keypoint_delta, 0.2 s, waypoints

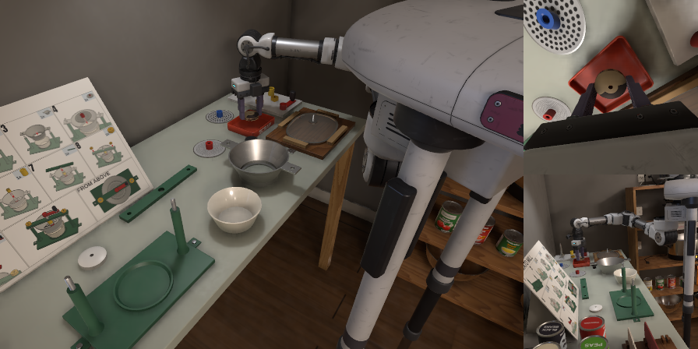R -34 512 1001, -1 100 1, 87 0 49, 53. Base. Camera 1360, 0 61 79, 100 -1 0

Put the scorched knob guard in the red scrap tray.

R500501500509500505491500495 B500500500
